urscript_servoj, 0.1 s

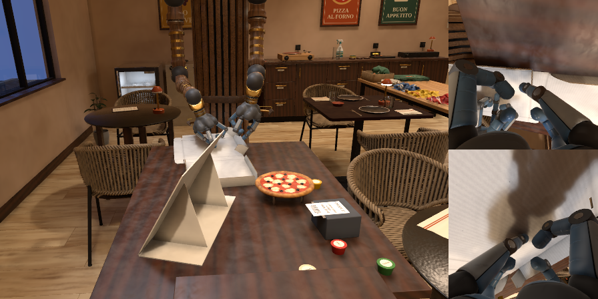R joints -8 5 -15 83 21 -85 -84, 512 32 17, -8 34 -94, -24 91 35, 11, tips 0 4 177, 34 0 132, 0 34 132, -35 -1 132. L joints 1 12 -1 87 11 -104 -118, 597 197 96, -10 -18 -98, 48 85 -21, 15, tips 0 1 178, 34 0 132, 0 -34 132, -34 0 132. Torso joints 602. Base. Camera 2278 300 624, -94 -11 -33, -11 99 -2
servoj([-0.1360, 0.0830, -0.2600, 1.4558, 0.3715, -1.4865, -1.4600]) # right
rq_move(241) # right
set_thumb([0.000, 0.004, 0.177]) # right
set_index([0.034, 0.000, 0.132]) # right
set_middle([0.000, 0.034, 0.132]) # right
set_ring([-0.035, -0.001, 0.132]) # right
servoj([0.0216, 0.2011, -0.0088, 1.5224, 0.1915, -1.8233, -2.0612]) # left
rq_move(235) # left
set_thumb([0.000, 0.001, 0.178]) # left
set_index([0.034, 0.000, 0.132]) # left
set_middle([0.000, -0.034, 0.132]) # left
set_ring([-0.034, 0.000, 0.132]) # left
set_torso([0.602])
set_base([0.000, 0.000, 0.0000])

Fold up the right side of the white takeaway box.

servoj([-0.1391, 0.0859, -0.2629, 1.5342, 0.3666, -1.5635, -1.4238]) # right
rq_move(219) # right
set_thumb([0.000, -0.014, 0.185]) # right
set_ring([-0.034, 0.000, 0.133]) # right
servoj([-0.0146, 0.1560, -0.0045, 1.5739, 0.2231, -1.8024, -1.9026]) # left
set_thumb([0.000, 0.000, 0.179]) # left
set_base([0.000, 0.000, 0.0005])
